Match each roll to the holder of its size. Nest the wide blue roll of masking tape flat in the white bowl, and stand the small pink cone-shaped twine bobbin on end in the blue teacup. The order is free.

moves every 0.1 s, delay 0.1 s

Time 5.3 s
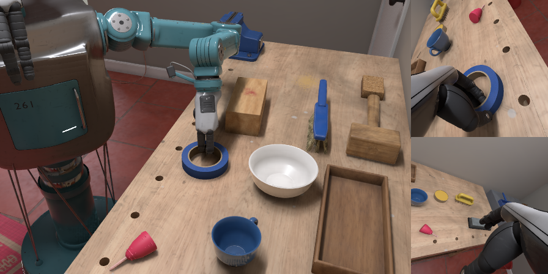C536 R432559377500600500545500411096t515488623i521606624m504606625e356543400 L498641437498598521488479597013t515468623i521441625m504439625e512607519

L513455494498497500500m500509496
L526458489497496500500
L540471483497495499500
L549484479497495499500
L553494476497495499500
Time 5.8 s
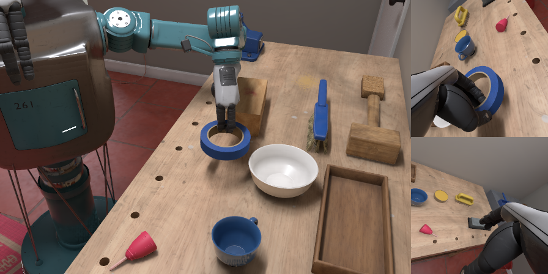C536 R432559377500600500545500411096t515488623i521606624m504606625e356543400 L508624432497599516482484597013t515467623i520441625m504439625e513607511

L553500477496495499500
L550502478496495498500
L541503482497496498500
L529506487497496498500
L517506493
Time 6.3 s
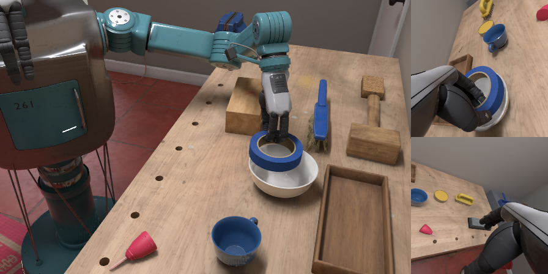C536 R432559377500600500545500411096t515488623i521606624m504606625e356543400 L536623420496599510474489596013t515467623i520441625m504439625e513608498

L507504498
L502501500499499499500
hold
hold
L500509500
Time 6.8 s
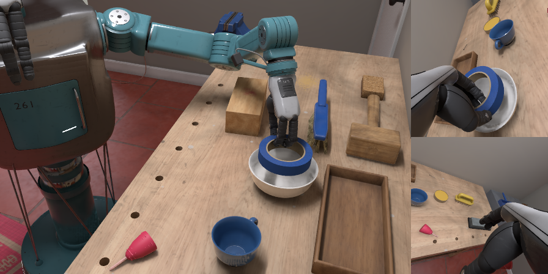C536 R432559377500600500545500411096t515488623i521606624m504606625e356543400 L539625419497600508471491595013t515467623i520441625m504439625e513609497

L500519499
L500525499
L500524500
L499519500499500500500
L499512500
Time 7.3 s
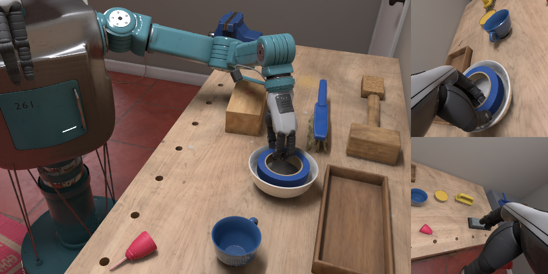C536 R432559377500600500545500411096t515488623i521606624m504606625e356543400 L539635419497600508471491595013t515467623i520441625m504439625e513612500

L500506500
hold
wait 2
L500500500t501489497i500509497m501505498
L500500499t501500500i500501500m500501500
L501500498t500501500i500499500m500499500
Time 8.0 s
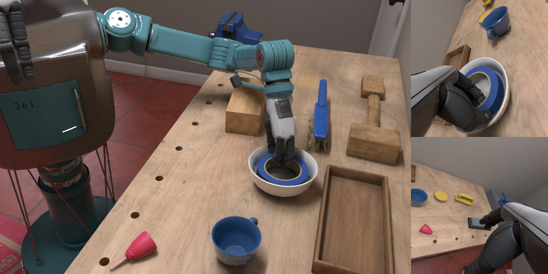C536 R432559377500600500545500411096t515488623i521606624m504606625e356543400 L539637419497600507471492595013t515467623i520441625m504438625e512613501

Lt500502500i500498500m499498500
L500499500t500502500i500498500m500498500
L500496500t500503500i500497500m500497500
L500491500t500505500i500497500m500497500
L500486500t500505500
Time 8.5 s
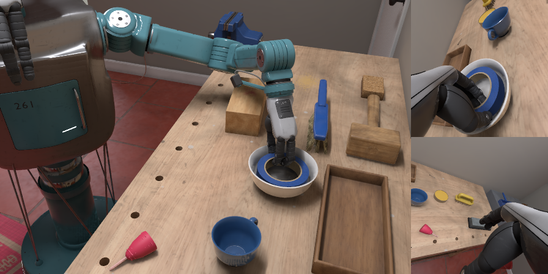C536 R432559377500600500545500411096t515488623i521606624m504606625e356543400 L539636418497600508471492595017t515469623i520438626m504436625e512613500

L499478499i500498500
L497471497500500499500t500500501i500497500m500499500e502486490
L488467491501500497500t500500501
L480468486502500494500i501498500
L479478484502500493500
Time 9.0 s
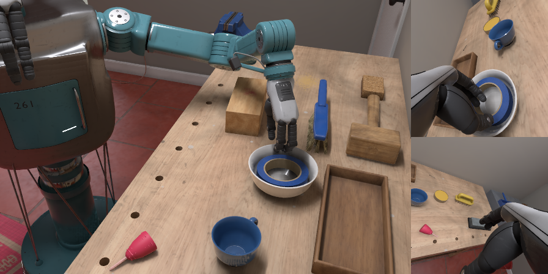C536 R432559377500600500545500411096t515488623i521606624m504606625e355543400 L537624417499600508471492595025t515473624i520434626m503433625e513608496

L483488486501500494500m501500500
L490495493
hold
L500500500
hold
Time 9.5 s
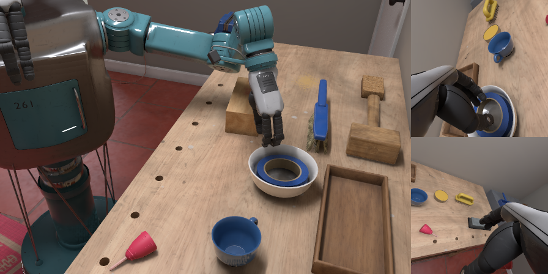C536 R432559377500600500545500411096t515488623i521606624m504606625e356543400 L530617411507599510470493595026t515474624i521433626m504433625e512606489

hold
L500500500t500504501i499494501m500503498
Lt500516502i498482502m500516486
Lt500529501i496469500m501521469
Lt501533498i495469497m502519458
Lt501525496i496478496m502509464
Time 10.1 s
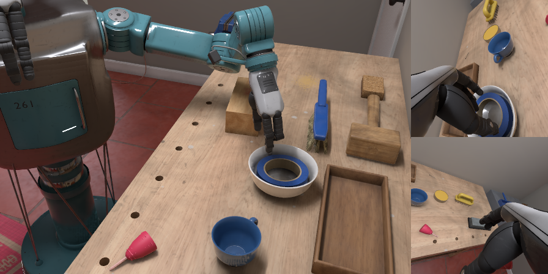C536 R432559377500600500545500411096t515488623i521606624m504606625e355543400 L530617411507599510471493595041t514487627i519416628m504448611e512606489

Lm501503482
Lm500501494
Lm500500497
hold
hold
L490501493501500497500t500496501i500501500
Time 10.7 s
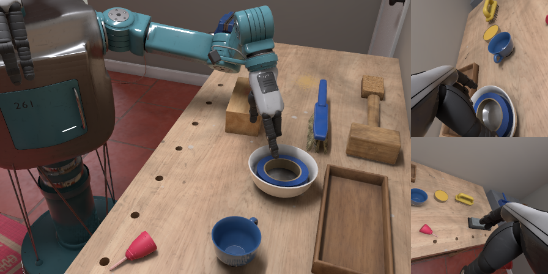C536 R432559377500600500545500411096t515488623i521606624m504606625e355543400 L530617411507599510471493595072t515512623i515394624m506457575e512606489

L479502484501500494500t500487502i500507502
L468503475502500491500t500482502i500512502
L460504469503500490500t500485501i500516501
L454505465503500488500t500488500i500513500
L452505463503500487500t500489500i500511500
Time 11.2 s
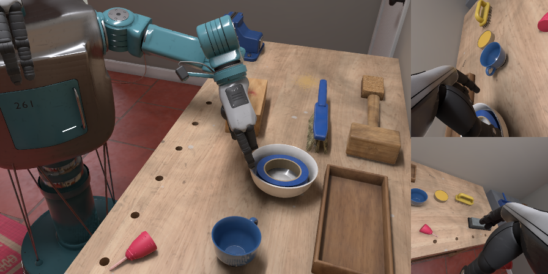C536 R432559377500600500545500411096t515488623i521606624m504606625e356543400 L516619400520597514470493595047t516495625i515409626m506457575e510607479

L452505463502500487500t500493500i500511500
L452505464502499487500t500494500i500505500
L452505464503500487500i500504500
L451505463503500487500i500504500e463490456
L452505463503500487500t500498500
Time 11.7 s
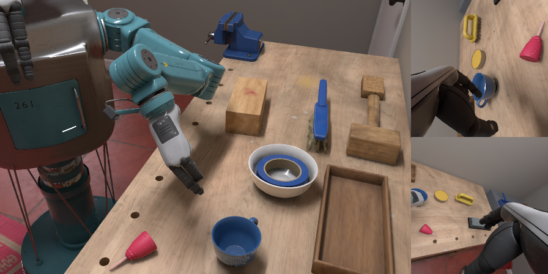C536 R432559377500600500545500411096t515488623i521606624m504606625e356543400 L491621380542588519468495595032t515485625i515420625m506457575e496606455

L452505464502500487500t500495499i500507499m500500499e455485461
L452506463502500487500t500499500i500501500e450482464
L454508464502500487500e444486468
L459517470503501486500t500501500e444492474
L467526476503501486500e449496482
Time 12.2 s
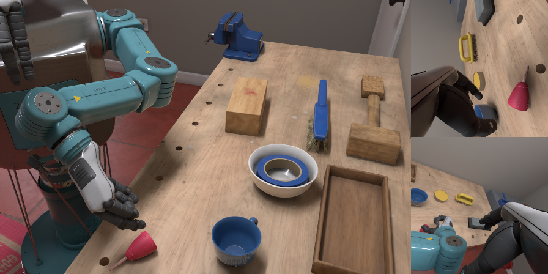C536 R432559377500600500545500411096t515488623i521606624m504606625e356543400 L468624361562574524466498594028t515483624i515424625m506457574e471599434

L482528486502501489500e466501490
L493523494501501493500e483506496
L499515499
L500506500500500499500
hold
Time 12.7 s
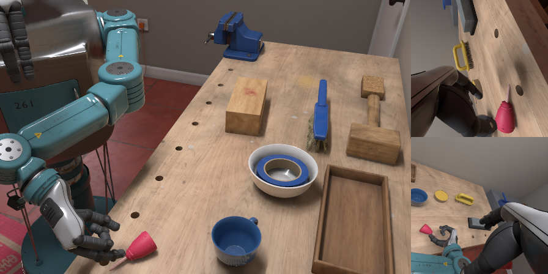C536 R432559377500600500545500411096t515488623i521606624m504606625e355543400 L461634356573563526466500594028t515483624i515424626m506457574e454599429

hold
L504509503
L508517504500501500500
L510520504
L509518503
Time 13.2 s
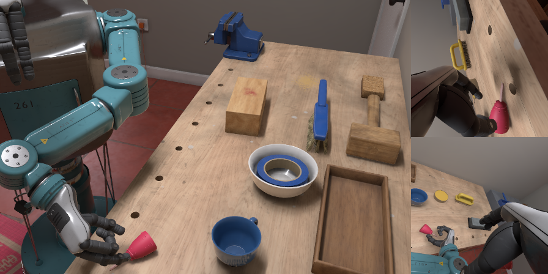C536 R432559377500600500545500411096t515488623i521606624m504606625e355543400 L463639357573563526467500594028t515483624i515424626m506457574e457601430

L507517503
L506515502
L504509501
hold
hold
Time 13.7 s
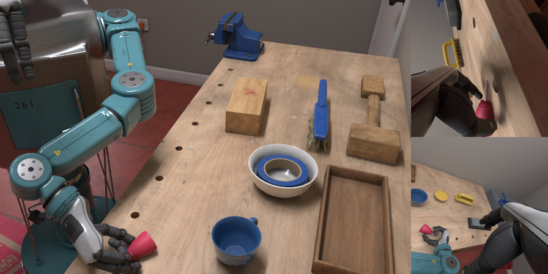C536 R432559377500600500545500411096t515488623i521606624m504606625e355543400 L466646358573563526467500594028t515483624i515424626m506457574e460606431

hold
Lt500497500i500503500
Lt500495500i500505500
Li500505500
Lt500496500i500505500
Lt500496500i500505500
Li500505500
Lt500496500i500505500
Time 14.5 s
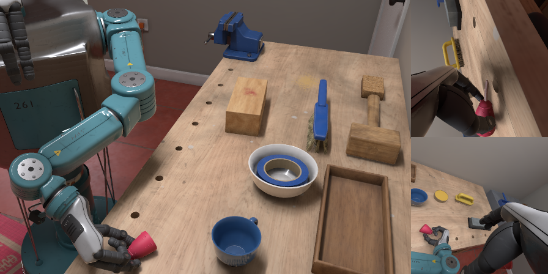C536 R432559377500600500545500411096t515488623i521606624m504606625e356543400 L466646358573563526467500594019t516478624i516430626m506457574e460606431

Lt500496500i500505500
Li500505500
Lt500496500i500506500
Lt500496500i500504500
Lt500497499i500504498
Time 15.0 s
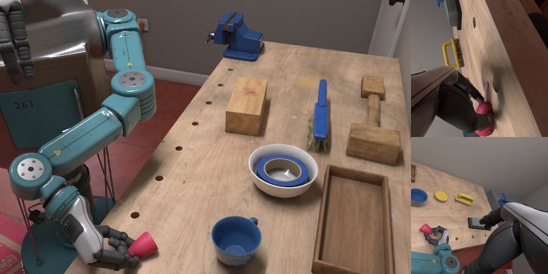C536 R432559377500600500545500411096t515488623i521606624m504606625e356543400 L466646358573563526467500594012t516473624i516437626m506457574e460606431

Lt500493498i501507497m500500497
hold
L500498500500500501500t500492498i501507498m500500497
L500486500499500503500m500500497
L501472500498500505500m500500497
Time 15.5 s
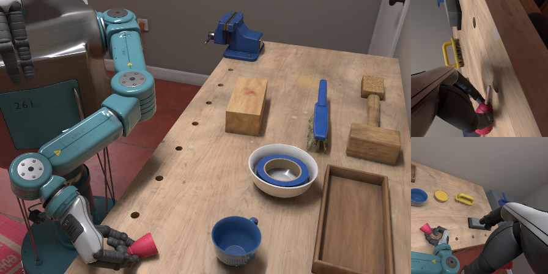C536 R432559377500600500545500411096t515488623i521606624m504606625e356543400 L466646358573563526467500594009t516472624i516439625m506457571e460606431

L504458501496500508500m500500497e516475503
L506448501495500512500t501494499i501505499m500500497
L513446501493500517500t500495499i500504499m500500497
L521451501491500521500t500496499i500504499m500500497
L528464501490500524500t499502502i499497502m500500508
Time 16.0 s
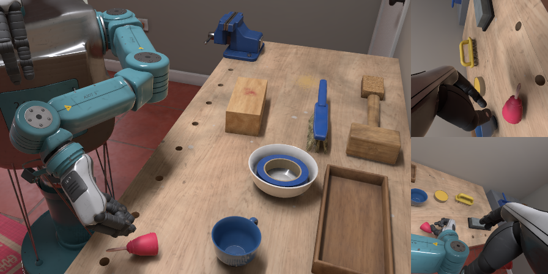C536 R432559377500600500545500411096t515488623i521606624m504606625e355543400 L468624358560578519467502594000t516464622i517446623m507457567e469594434

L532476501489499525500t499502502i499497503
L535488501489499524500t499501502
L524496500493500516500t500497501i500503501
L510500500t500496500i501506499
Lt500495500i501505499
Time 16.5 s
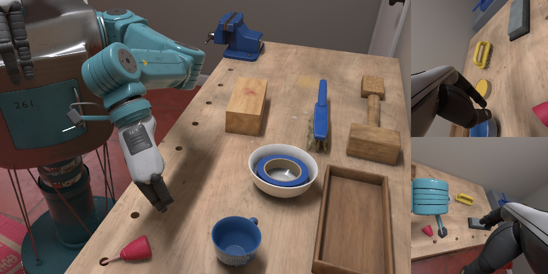C536 R433559377500600500545500411096t515488623i521606624m504606625e355543400 L482613358524597504465505594000t515464624i516444626m507457574e485593443

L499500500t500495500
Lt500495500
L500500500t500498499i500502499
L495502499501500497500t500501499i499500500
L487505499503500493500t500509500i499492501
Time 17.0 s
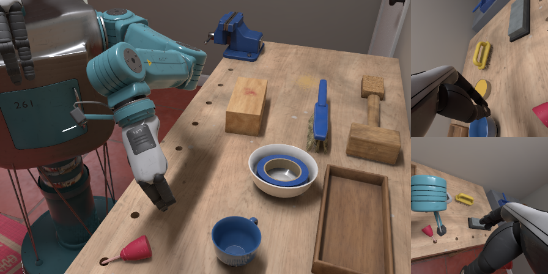C536 R432559377500600500545500411096t515488623i521606624m504606625e355543400 L482614358524597504465505594000t515460625i517447626m507457575e486594444

L476511498506501487500t500515500i499484500
L467515496508501482500t500516500i499482500
L461519496509501478500
L459521496509501476500
L464526497509501477500e456502482
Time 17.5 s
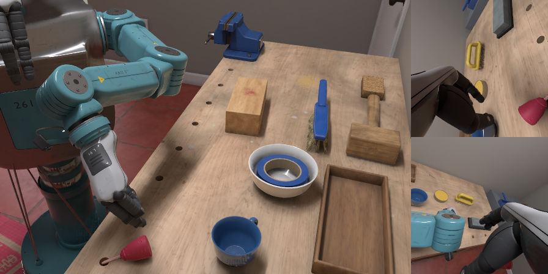C536 R432559377500600500545500411096t515488623i521606624m504606625e355543400 L472618357544589512467503594015t515474624i516432626m507456575e474593436

L472532497509501479500e459507487
L483532498507501484500e469512491
L492527499504501490500
L498517500502500495500
hold
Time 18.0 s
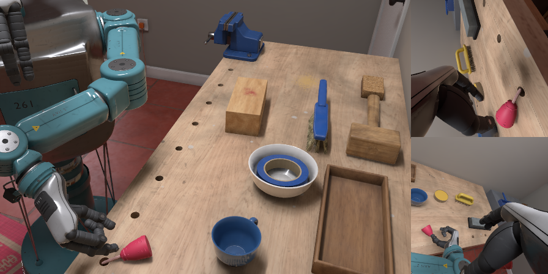C536 R432559377500600500545500411096t515488623i521606624m504606625e356543400 L459632356572565523470500595020t515478624i515429626m507456575e456598429

hold
hold
L501501500
L504509501
L507517502
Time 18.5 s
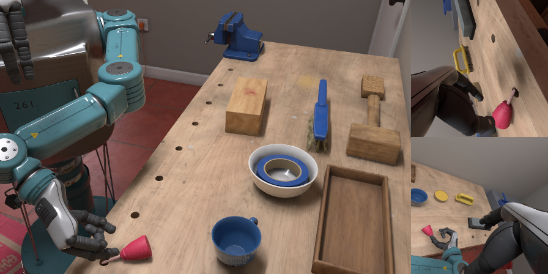C536 R432559377500600500545500411096t515488623i521606624m504606625e355543400 L458635356574563524469500595020t515478624i515428626m507456575e455599429

L509519503
L509518502
L508516502
L506515502
L504509501
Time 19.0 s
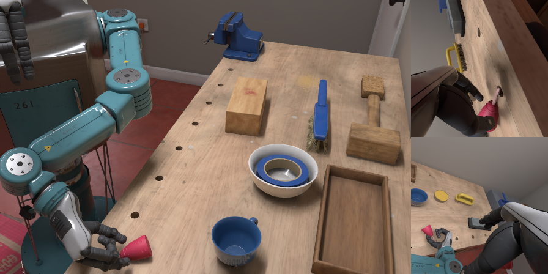C536 R432559377500600500545500411096t515488623i521606624m504606625e355543400 L463644357574563524469500595020t515478624i515428626m507456575e458604430

hold
hold
hold
Lt500495500i500506500
hold
Lt500495500i500506500
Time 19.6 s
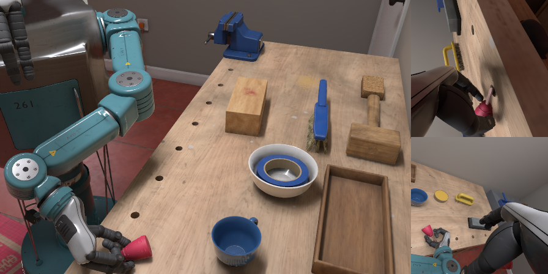C536 R432559377500600500545500411096t515488623i521606624m504606625e356543400 L464646358574563524469500595019t515477624i515429626m507456575e459605431

Lt500496500i500507500
Lt500496500i500506500
Lt500496500i500507500
Lt500498500i500504499
Lt500494498i501507497m500500498
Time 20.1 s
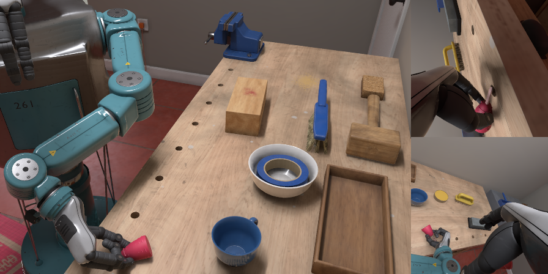C536 R432559377500600500545500411096t515488623i521606624m504606625e356543400 L464646358574563524469500595010t515472625i515437626m507456575e459605431

Lt501490497i502510496m500500497
Lt501489497i502510497
L500492501499500502500t501488497i502510497m500500497
L500477501498500504500t501489497m500500497
L503459500497499508500m500500497
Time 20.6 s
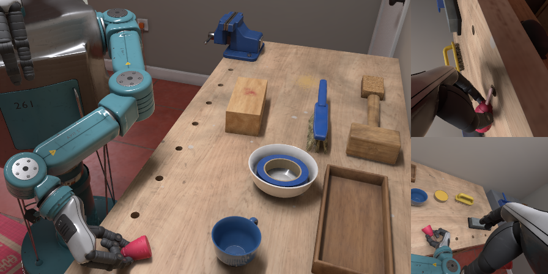C536 R432559377500600500545500411096t515488623i521606624m504606625e355543400 L463645358573564523469500595009t515471624i516439626m507456572e460605431

L507445500495499512500i501511497m500500497e519469505
L513442501492498517500e526468509
L523447502490498522500m500500497
L532460501489497526500
L538475501489497527500m500500497
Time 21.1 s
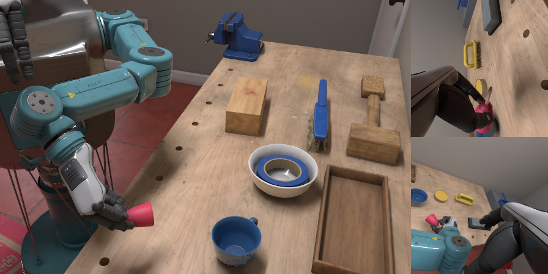C536 R432559377500600500545500411096t515488623i521606624m504606625e355543400 L467623358558580517467503594009t515471624i516439626m507456568e472592435

L541488502489497527500
L543496502488498527500m500500497
L544499502488497527500
L544500502488497527500
L544501502488497527500
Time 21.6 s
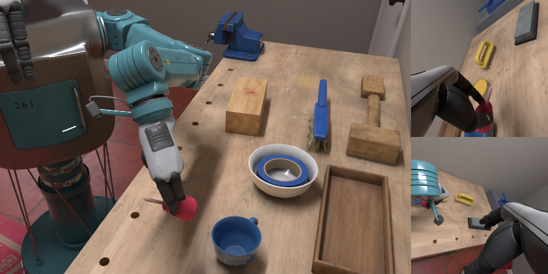C536 R432559377500600500545500411096t515488623i521606624m504606625e355543400 L488614358507600497460505592009t515471624i515439626m507456563e490595447

L544502502488497527500
L542503502488497526500
L539505502489498525500
L530509502491498521500
L519515501493498515500
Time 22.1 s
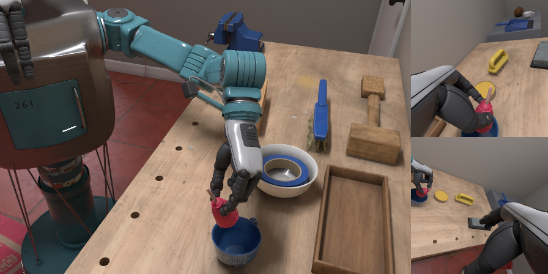C536 R432559377500600500545500411096t515488623i521606624m504606625e355543400 L508614359460589476454504588009t515471624i515439626m507456563e498602456

L509514500496499508500
L503508500
hold
hold
hold
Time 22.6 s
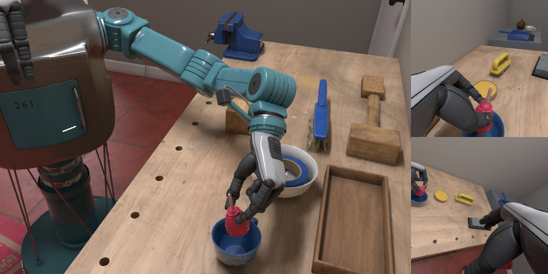C536 R432559377500600500545500411096t515488623i521606624m504606625e355543400 L513619359448580469452503588009t515471624i515439626m507456563e498606457

L499508500500500499500e502503504
L498517499500500498500
L497525500500500497500
L498528500500500497500
L499527500
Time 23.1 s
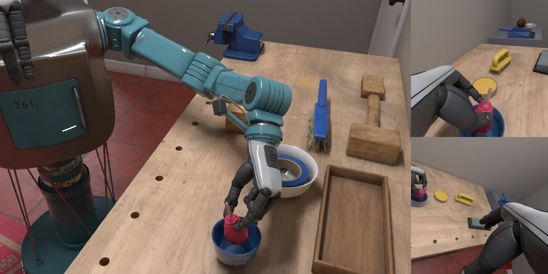C536 R432559377500600500545500411096t515488623i521606624m504606625e355543400 L513623359450581469452504587009t515471624i515439626m507456563e499609459

L500523500
L500516500
L500511500
hold
L500502500
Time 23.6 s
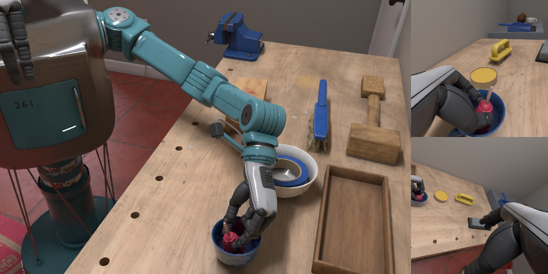C536 R432559377500600500545500411096t515488623i521606624m504606625e355543400 L512636359452582469452505587009t515471624i515439626m507456563e498615460

hold
hold
Lt501495499i501506499m500499500
Lt500501500i500501500m500500499
Li500499500m500501500
Lt500502500i500499500m500501500
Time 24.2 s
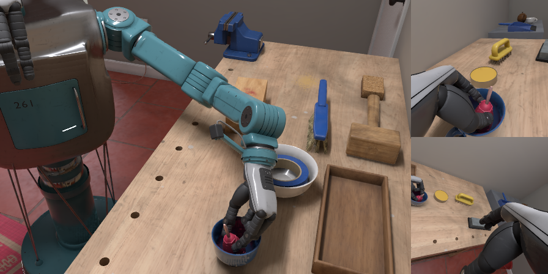C536 R432559377500600500545500411096t515488623i521606624m504606625e355543400 L512636359452582469452505587010t515471624i515438626m507456563e498615460

Lt500502500i500498500
Lt500503500i500497500
Lt500504500i500493499m500500504
Lt500502500i500495499
Lt501500500m499500508
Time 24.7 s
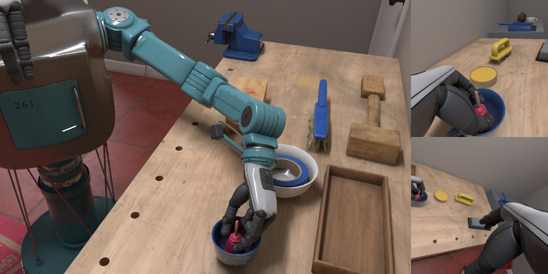C536 R432559377500600500545500411096t515488623i521606624m504606625e355543400 L512636359452582469452505587015t515475624i515434626m507457563e498615460

Lt500499500
L500499500m499500506
L501496500m500499503
L502492501m500500502
L503488502m500500502
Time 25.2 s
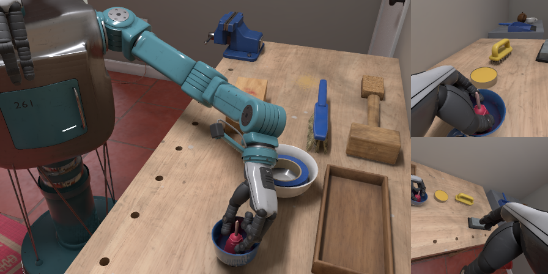C536 R432559377500600500545500411096t515488623i521606624m504606625e355543400 L513635359452582469452505588017t515475624i515431625m506457573e498615460

L505481503
L507475505
L505467510
L501459518
L494457527e516489522
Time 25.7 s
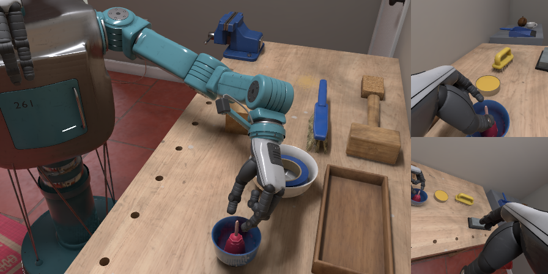C536 R432559377500600500545500411096t515488623i521606624m504606625e355543400 L515622362452582469452505587016t515475624i515431625m506457574e500609461

L486461535
L481466539
L481470538
L483476531
L487482523
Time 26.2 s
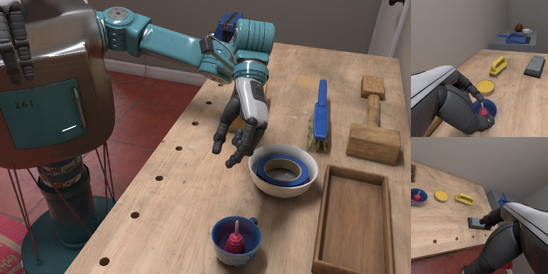C536 R432559377500600500545500411096t515488623i521606624m504606625e355543400 L507603380453582468451506587016t515475624i515431625m506457574e508607475

L492489514
hold
hold
hold
hold
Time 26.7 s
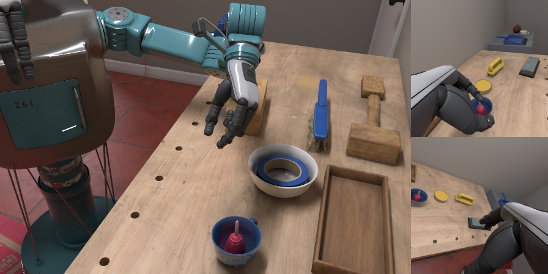C536 R432559377500600500545500411096t515488623i521606624m504606625e355543400 L504599385452582469452505587016t515475624i515431625m506457574e510606479

hold
hold
hold
hold
hold
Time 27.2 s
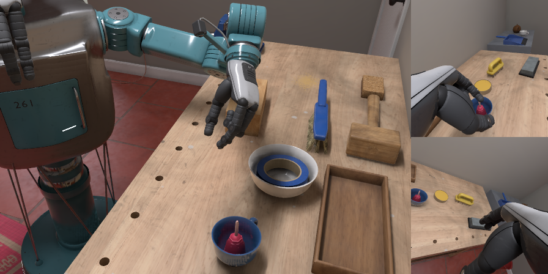C536 R432559377500600500545500411096t515488623i521606624m504606625e355543400 L504599385452582469452505588016t515475624i515431625m506457574e510606479

hold
hold
hold
hold
hold
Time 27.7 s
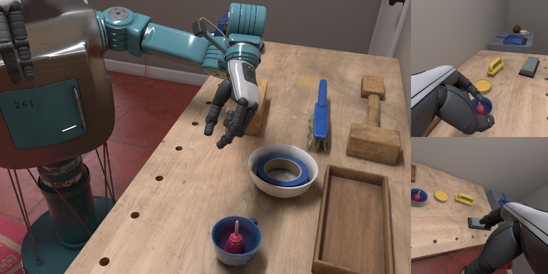C536 R432559377500600500545500411096t515488623i521606624m504606625e355543400 L504599385452582469452505588016t515475624i515431625m506457574e510606479

done
